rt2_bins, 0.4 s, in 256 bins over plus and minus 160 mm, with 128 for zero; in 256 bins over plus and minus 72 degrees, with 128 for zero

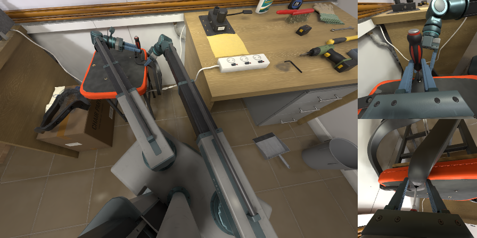R 507 692 592, -21 64 -74, -94 -35 -4, 47. L 492 729 685, 64 -68 -35, -73 -68 0, 20. Camera 12 40 1211, 36 27 -89, 59 -81 0

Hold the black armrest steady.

0 128 128 128 128 128 128 134 126 129 134 126 125 142 255
